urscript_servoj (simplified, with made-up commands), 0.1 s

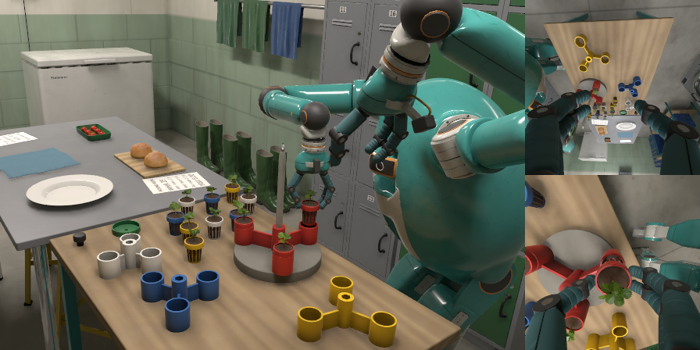R joints 100 42 -67 128 87 -95 -77, 326 -27 143, -1 1 -100, -100 -7 1, 43, tips 0 -31 145, 12 30 146, -12 30 147. L joints 84 121 -37 85 -44 104 33, 377 465 441, 18 -40 -90, 91 42 0, 61, tips 0 40 146, 12 -38 147, -12 -39 147. Torso joints 409. Base. Camera 616 1172 675, -13 -93 -35, -99 12 3
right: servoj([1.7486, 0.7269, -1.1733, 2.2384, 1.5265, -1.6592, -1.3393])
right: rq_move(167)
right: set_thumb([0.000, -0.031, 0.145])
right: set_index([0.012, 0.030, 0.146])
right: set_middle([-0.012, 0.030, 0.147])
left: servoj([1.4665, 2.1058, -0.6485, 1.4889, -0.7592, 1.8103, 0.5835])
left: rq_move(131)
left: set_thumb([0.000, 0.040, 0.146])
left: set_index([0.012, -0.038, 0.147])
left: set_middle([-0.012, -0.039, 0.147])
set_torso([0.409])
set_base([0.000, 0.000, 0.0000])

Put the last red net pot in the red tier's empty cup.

right: servoj([1.7031, 0.7160, -1.2163, 2.2273, 1.4600, -1.6349, -1.3537])
right: rq_move(197)
right: set_thumb([0.000, -0.022, 0.143])
right: set_index([0.012, 0.022, 0.145])
right: set_middle([-0.012, 0.023, 0.145])
left: rq_move(129)
left: set_thumb([0.000, 0.041, 0.146])
left: set_index([0.012, -0.039, 0.147])
left: set_middle([-0.012, -0.040, 0.147])
